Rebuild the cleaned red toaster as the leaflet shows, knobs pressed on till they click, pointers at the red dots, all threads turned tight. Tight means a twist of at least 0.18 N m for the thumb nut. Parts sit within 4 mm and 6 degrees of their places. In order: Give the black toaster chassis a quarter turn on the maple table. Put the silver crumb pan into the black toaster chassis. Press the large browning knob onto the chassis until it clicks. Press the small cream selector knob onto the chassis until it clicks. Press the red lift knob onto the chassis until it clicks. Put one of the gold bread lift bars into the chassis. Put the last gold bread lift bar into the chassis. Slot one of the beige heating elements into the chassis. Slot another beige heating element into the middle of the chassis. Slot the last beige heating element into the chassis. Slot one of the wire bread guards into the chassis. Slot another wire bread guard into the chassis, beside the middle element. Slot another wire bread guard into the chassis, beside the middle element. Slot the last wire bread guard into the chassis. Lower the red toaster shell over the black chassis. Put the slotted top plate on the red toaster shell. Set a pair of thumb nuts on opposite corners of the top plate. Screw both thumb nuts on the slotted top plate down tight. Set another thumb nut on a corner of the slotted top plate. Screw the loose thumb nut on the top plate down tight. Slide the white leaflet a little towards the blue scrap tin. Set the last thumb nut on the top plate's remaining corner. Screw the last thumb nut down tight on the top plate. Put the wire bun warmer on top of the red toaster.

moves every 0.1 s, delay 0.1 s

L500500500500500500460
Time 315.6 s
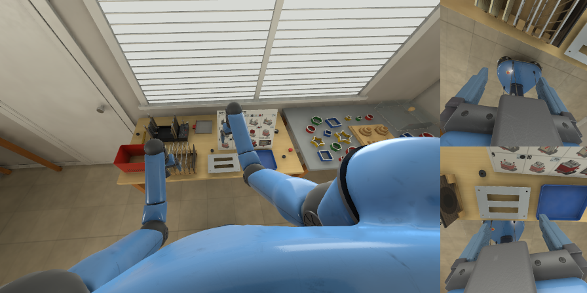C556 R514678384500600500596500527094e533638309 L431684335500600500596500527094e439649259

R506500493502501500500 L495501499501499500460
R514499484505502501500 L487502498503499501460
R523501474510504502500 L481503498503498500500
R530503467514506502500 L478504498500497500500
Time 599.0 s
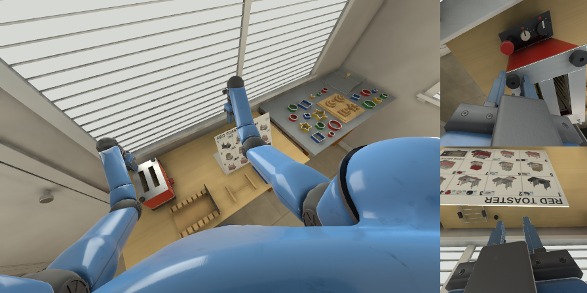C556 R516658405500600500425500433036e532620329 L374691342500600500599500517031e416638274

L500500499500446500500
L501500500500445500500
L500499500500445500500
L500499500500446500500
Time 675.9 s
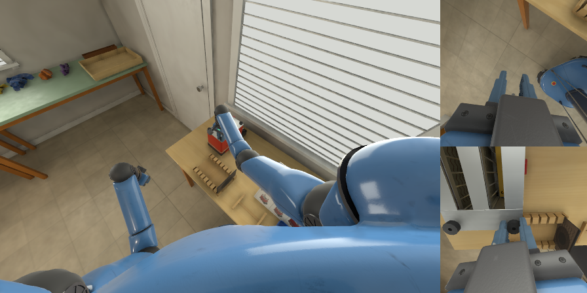C556 R500692395500600499559500419024e525628320 L401681323488595527590522463028e438653239

R500499501500555499500
R499499500500555500500
R499499500500555500500
R500499500500554500500
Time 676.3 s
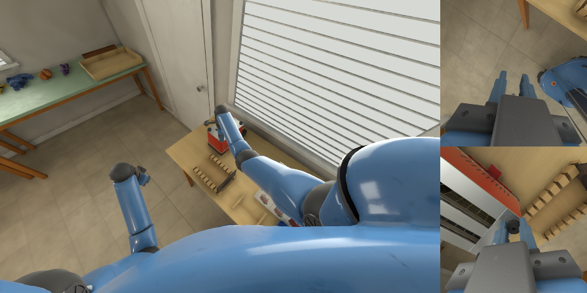C556 R500692395500600499489499401023e525628319 L401681323488595527590522463028e438653239

R500499500500554500500
R500499500501554500500
R499499500501550500510
R499499500500531500507
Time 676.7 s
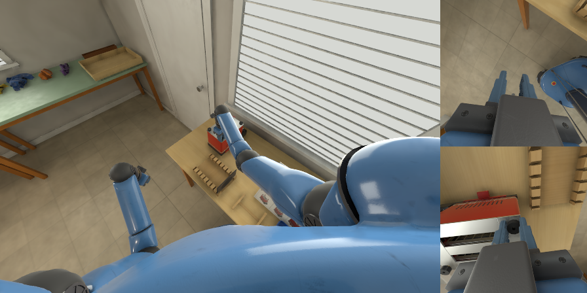C556 R500692395500600500417500444023e526628319 L401681323488595527590522463028e438653239

R499499500500511500500
hold
hold
hold
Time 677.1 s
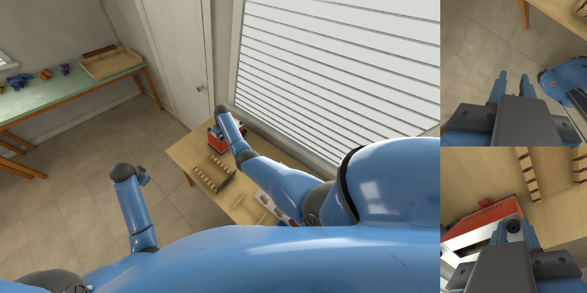C556 R500691395500600500415500447030e526628319 L401681323488595527590522463028e438653239

R501500499500496500500
R501500499500476500500
R501500500500456500500
R500500500500448500500
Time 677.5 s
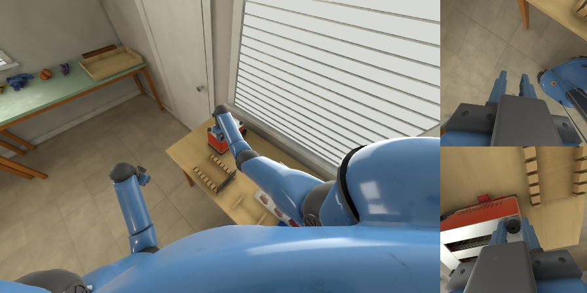C556 R500691395500600500439500421030e526628319 L401681323488595527590522463028e438653239

R500500500500446500500
R500500500500446500500
R500499500500446500500
R500499500500445500500
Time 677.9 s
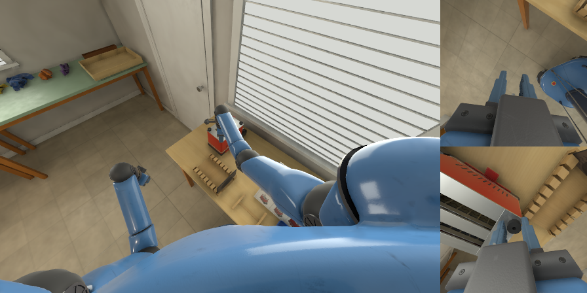C556 R500692395500600500517500401030e526628320 L401681323488595527590522463028e438653239

R500499500500446500500
R500500499500446500500
R500500499500446500500
R500500500500446500500
